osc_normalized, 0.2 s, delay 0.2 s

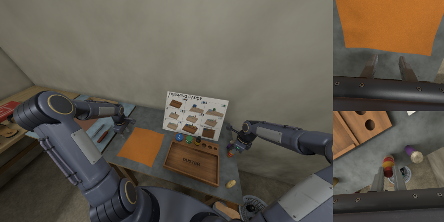R 476 -285 79, 0 0 -100, 90 -44 0, 17. L 405 414 82, 0 0 -100, -100 1 0, 43. Base. Camera 52 23 723, 70 20 -69, 27 -96 0

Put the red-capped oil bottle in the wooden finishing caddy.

[0.021, 0.233, 0.129, 0.000, 0.000, 0.000, 0.80, 0.000, 0.000, 0.000, 0.000, 0.000, 0.000, 0.21, 0.000, 0.000, 0.000]
